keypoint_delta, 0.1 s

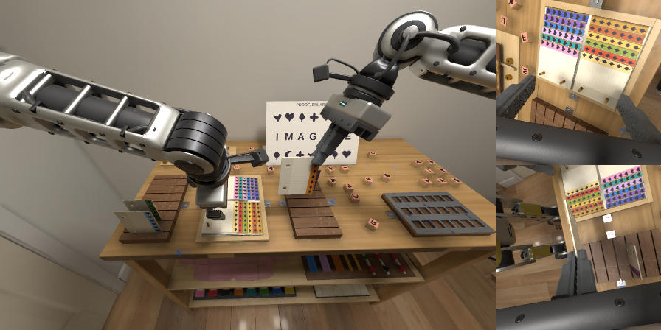R 145 211 270, -40 90 -17, -3 17 99, 1. L -63 301 260, -1 91 42, 2 42 -91, 110. Base. Head -2 40. Camera 430, 0 65 76, 100 0 0

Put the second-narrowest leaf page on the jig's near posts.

R466510549501492478502495468 L503495475499499538500467520 B500500500
